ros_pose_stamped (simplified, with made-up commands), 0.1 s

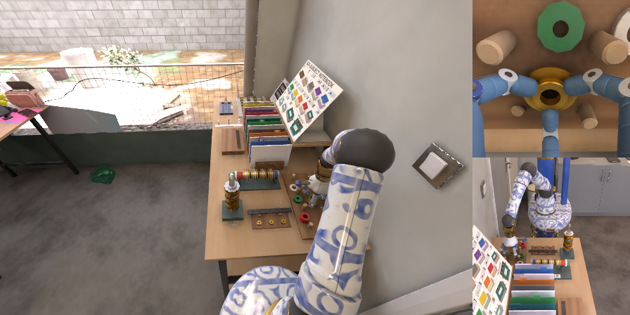R 501 -217 26, 1 1 -100, 87 -49 0, 30, tips 0 -23 131, 20 10 132, -20 10 132. Base. Camera 23 146 735, 73 -4 -68, -5 -100 0
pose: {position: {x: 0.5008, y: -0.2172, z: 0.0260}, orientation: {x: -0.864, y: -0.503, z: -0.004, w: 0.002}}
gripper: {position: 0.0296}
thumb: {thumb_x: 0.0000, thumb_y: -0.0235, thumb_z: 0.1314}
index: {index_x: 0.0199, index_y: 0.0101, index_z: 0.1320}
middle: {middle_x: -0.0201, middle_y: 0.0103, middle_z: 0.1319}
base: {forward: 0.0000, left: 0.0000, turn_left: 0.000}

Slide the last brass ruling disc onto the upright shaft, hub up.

pose: {position: {x: 0.5011, y: -0.2132, z: 0.0708}, orientation: {x: -0.851, y: -0.526, z: -0.004, w: 0.002}}
gripper: {position: 0.0147}
thumb: {thumb_x: 0.0000, thumb_y: -0.0169, thumb_z: 0.1281}
index: {index_x: 0.0074, index_y: 0.0042, index_z: 0.1248}
middle: {middle_x: -0.0073, middle_y: 0.0052, middle_z: 0.1247}
